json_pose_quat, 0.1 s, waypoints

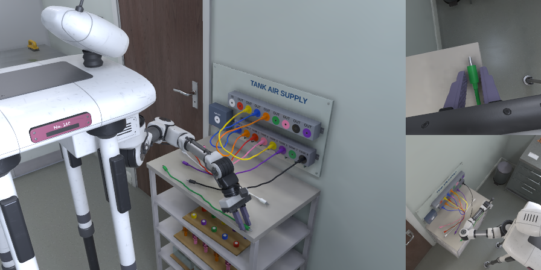R 529 -273 16, 3 -51 -86, -100 -4 -1, 22. Base. Camera -256 -932 924, 59 66 -47, 75 -66 0
{"arm": {"position": [0.529, -0.273, 0.016], "rotation": [0.182, 0.693, -0.670, 0.196], "gripper": 0.022}, "base": [0.000, 0.000, 0.000]}

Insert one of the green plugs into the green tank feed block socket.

{"arm": {"position": [0.529, -0.273, 0.015], "rotation": [0.182, 0.690, -0.673, 0.194], "gripper": 0.000}}
